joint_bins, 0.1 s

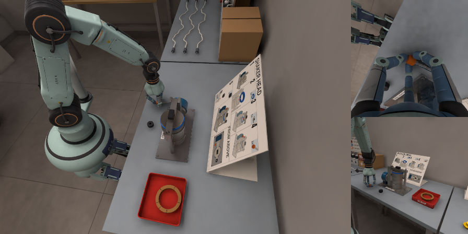R joints -26 8 124 -5 40 30, 308 166 19, -5 0 -100, 100 0 -5, 17, tips 0 -14 147, 17 8 149, -17 7 149. Torso joints 181. Camera 506 -439 731, -11 58 -81, 99 6 -9

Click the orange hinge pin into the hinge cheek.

128 128 128 128 128 128 2 128 128 128 128 128 128 128 128 128 128
